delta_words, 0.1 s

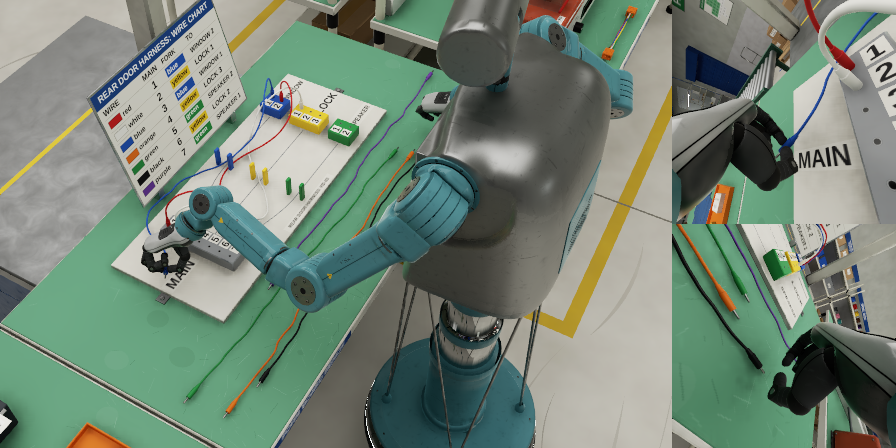R 244 1410 1516, 13 93 34, -89 -4 45, 5, tips 18 32 106, 18 62 108, 7 43 74. L -372 1401 1038, -6 96 -27, 100 7 2, 0, tips 18 -36 106, 19 -55 108, 7 -45 63. Base. Camera 1443, -1 77 64, 100 1 0

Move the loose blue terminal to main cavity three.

R right 0 open 1t500500500i499500499m500500500 L left 5 up 7 away 5 tipaway 1 cw 9 tipleft 1 open 1t501495498i501505498m500500500 B500500500
